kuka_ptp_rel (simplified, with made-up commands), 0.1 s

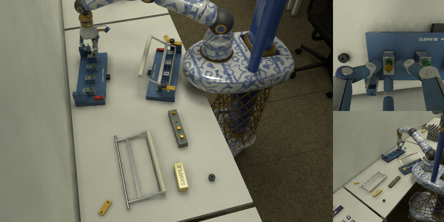R joints 21 62 -5 53 5 65 -76, 633 -247 101, 0 0 -100, 64 77 0, 29, tips 0 -23 147, 19 11 147, -20 11 147. Torso joints 574. Base. Camera 575 1054 1158, -15 -60 -78, -97 25 0

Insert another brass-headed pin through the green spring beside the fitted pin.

PTP_REL {A1 0.17, A2 -0.50, A3 0.15, A4 -0.22, A5 0.08, A6 0.71, A7 -0.11}
GRIP(28.3)
